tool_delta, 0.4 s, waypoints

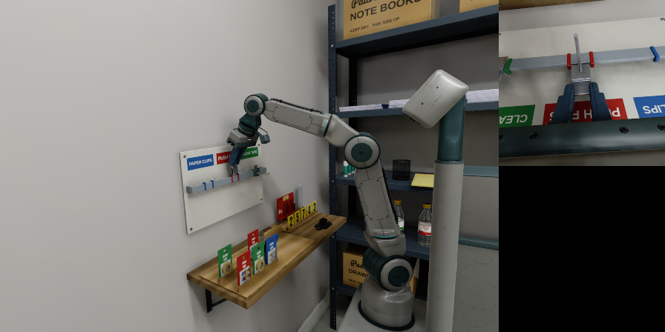R -62 132 974, -40 86 32, -62 0 -78, 19. Camera 470, -1 15 99, 100 5 0

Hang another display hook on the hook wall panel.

R505500509500499500495
